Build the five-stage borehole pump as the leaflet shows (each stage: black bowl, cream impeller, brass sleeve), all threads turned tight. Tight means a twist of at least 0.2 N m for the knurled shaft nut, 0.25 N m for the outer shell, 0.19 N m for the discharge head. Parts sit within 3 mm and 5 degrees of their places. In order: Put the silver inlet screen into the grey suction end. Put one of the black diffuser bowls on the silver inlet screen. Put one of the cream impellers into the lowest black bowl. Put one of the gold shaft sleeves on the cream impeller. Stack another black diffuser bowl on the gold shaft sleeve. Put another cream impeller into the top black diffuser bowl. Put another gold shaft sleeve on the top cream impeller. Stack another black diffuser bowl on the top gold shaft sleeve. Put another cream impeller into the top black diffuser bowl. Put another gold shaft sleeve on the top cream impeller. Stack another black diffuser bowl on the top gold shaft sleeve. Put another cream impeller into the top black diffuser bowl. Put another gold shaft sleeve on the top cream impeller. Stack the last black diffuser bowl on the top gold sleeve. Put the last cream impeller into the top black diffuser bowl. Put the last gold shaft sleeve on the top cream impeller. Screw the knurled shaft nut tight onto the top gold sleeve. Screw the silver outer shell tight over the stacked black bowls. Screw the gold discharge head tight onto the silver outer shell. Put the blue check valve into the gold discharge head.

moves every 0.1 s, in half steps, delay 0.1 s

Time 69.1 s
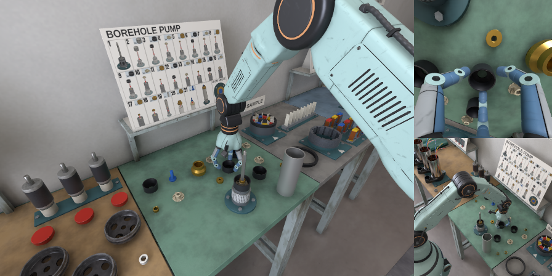C533 R520631396500600500429500571053t500466647i530517647m470517647e547506341

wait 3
Rt500501499
Rt500502499
hold
Rt500502499i498499499
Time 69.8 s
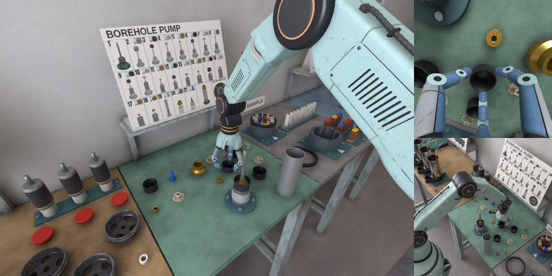C533 R520631396500600500429500571049t500468646i529516647m471516647e547506341

Rm502499499
R500496500t500502500i497499499
R500482500i497498499m503499499
R500462498t500501502m503499500
